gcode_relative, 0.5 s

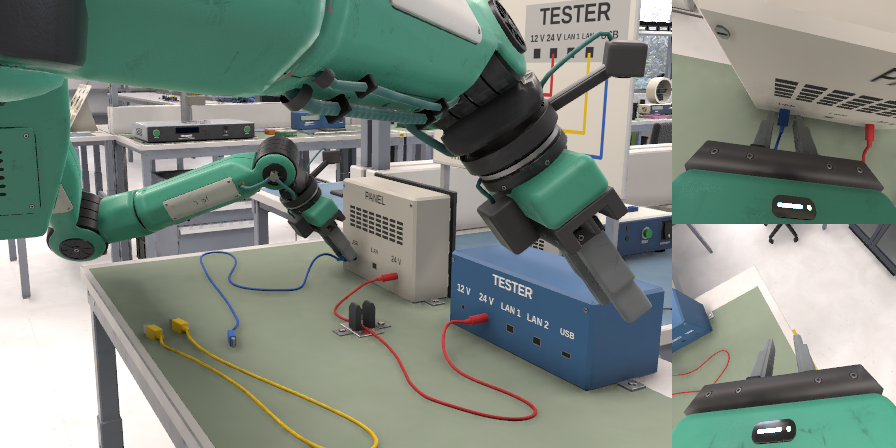R 496 -464 207, 59 -16 -79, -26 -96 -1, 28. L 614 309 48, 61 6 -79, 9 -100 0, 28. Base. Camera 107 -863 368, 38 90 -21, 92 -39 0

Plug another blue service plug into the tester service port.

T1 G91 G1 X0.4 Y0.0 Z-0.2
T2 G91 G1 X-27.9 Y-5.3 Z31.4 A0.1 B0.0 C-2.0 S27.8
